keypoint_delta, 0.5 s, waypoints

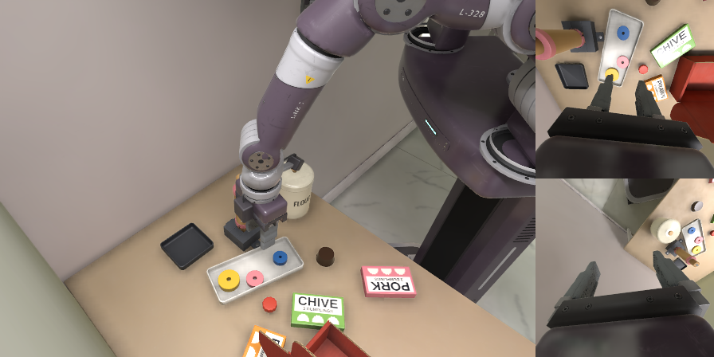R 100 377 841, 0 100 0, 7 0 -100, 94. L -6 596 429, -1 100 0, 57 0 -82, 41. Base. Camera 783, 1 72 70, 100 -1 0

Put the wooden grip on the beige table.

R500500500500500500500500500 L479457562468499489534500511 B500500500
